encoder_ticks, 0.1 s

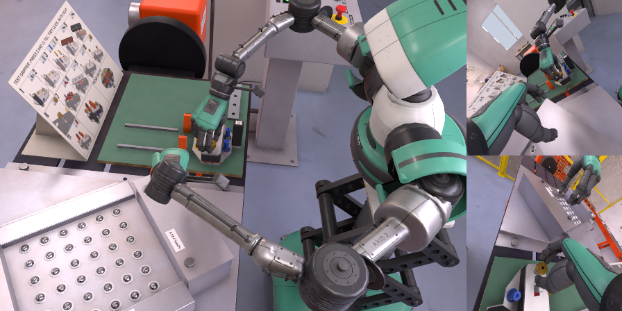R joints 103 56 -98 111 94 -48 -8, 496 -98 91, 0 -1 -100, 48 88 -1, 31, tips 15 24 125, 24 70 126, 6 70 126, -10 40 66, -22 40 58. L joints 99 47 -83 81 130 -68 -60, 560 116 178, 1 -21 -98, -4 98 -21, 67, tips 15 -6 125, 24 -88 126, 6 -88 125, -10 -40 66, -21 -39 59. Torso joints 202. Base. Camera 480 752 951, -4 -68 -73, -100 -2 7
3218,2680,934,3309,3118,1500,1955,31,15,24,125,24,70,126,6,70,126,-10,40,66,-22,40,58,3176,2587,1098,2970,3523,1279,1361,67,15,-6,125,24,-88,126,6,-88,125,-10,-40,66,-21,-39,59,202,0,0,2048

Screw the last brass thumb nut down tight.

3135,2627,1042,3186,3311,1363,1553,31,15,23,125,24,70,126,7,70,125,-10,40,66,-22,40,59,3180,2588,1100,2971,3523,1277,1363,68,15,-6,125,24,-88,126,6,-88,125,-10,-40,65,-21,-39,59,200,0,0,2048
